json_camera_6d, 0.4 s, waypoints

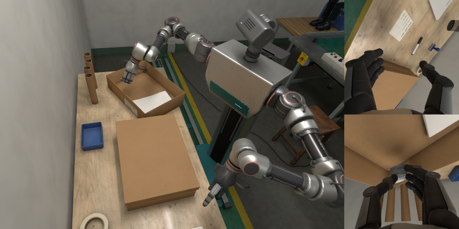R -298 -229 1383, -49 62 61, 9 73 -67, 17, tips 0 -18 145, 23 14 146, 0 16 147, -23 15 146. L 153 320 841, -43 82 38, -52 12 -85, 82, tips 0 51 145, 23 -49 147, 0 -49 147, -23 -49 147. Base. Camera 1022, 9 -68 -73
{"right": {"position": [-0.298, -0.229, 1.383], "rotation": [0.866, 0.278, 0.416, 0.088, 0.734, -0.674], "gripper": 0.017, "thumb": [0.000, -0.018, 0.145], "index": [0.023, 0.014, 0.146], "middle": [0.000, 0.016, 0.147], "ring": [-0.023, 0.015, 0.146]}, "left": {"position": [0.153, 0.320, 0.841], "rotation": [0.740, 0.561, -0.372, -0.518, 0.121, -0.847], "gripper": 0.082, "thumb": [0.000, 0.051, 0.145], "index": [0.023, -0.049, 0.147], "middle": [0.000, -0.049, 0.147], "ring": [-0.023, -0.049, 0.147]}, "base": [0.000, 0.000, 0.000]}

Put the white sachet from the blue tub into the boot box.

{"right": {"position": [-0.285, -0.219, 1.456], "rotation": [0.922, 0.192, 0.336, 0.089, 0.740, -0.667], "gripper": 0.014, "thumb": [0.000, -0.017, 0.145], "index": [0.023, 0.015, 0.146], "middle": [0.000, 0.014, 0.146], "ring": [-0.023, 0.015, 0.146]}, "left": {"position": [0.153, 0.321, 0.841], "rotation": [0.740, 0.560, -0.373, -0.518, 0.121, -0.847], "gripper": 0.082, "thumb": [0.000, 0.051, 0.145], "index": [0.023, -0.049, 0.147], "middle": [0.000, -0.049, 0.147], "ring": [-0.023, -0.049, 0.147]}, "base": [0.000, 0.000, 0.000]}
